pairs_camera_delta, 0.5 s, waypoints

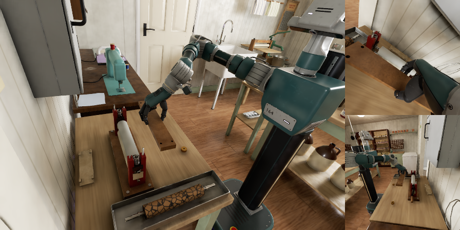R -76 19 724, -10 83 55, -92 12 -36, 52, tips 14 14 124, 24 81 126, 6 81 125, -10 43 56, -22 42 51. Base. Camera 1339, 10 -83 -55

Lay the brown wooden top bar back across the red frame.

position x=-78 y=-27 z=-79 rotation rx=+0.1 ry=-2.6 rz=-1.0 grip=-15 thumb thumb_x=+3 thumb_y=+32 thumb_z=-8 index index_x=-2 index_y=-16 index_z=-2 middle middle_x=-1 middle_y=-15 middle_z=-3 ring ring_x=+0 ring_y=+0 ring_z=+0 little little_x=+1 little_y=-1 little_z=+0 | base forward=+0 left=+0 turn_left=+0.0
